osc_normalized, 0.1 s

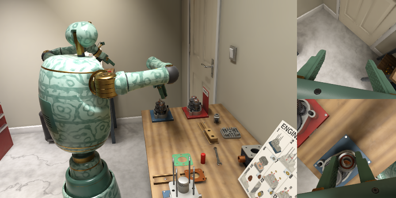R 526 -128 166, 12 -25 -96, -91 -41 -1, 33. L 483 414 306, 70 -2 -72, -4 -100 -1, 79. Base. Camera -406 -1128 691, 58 72 -37, 76 -64 -6

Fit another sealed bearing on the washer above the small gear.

[-0.002, 0.031, -0.043, 0.000, 0.000, 0.000, 1.00, 0.000, 0.000, 0.000, 0.000, 0.000, 0.000, -0.43, 0.000, 0.000, 0.000]
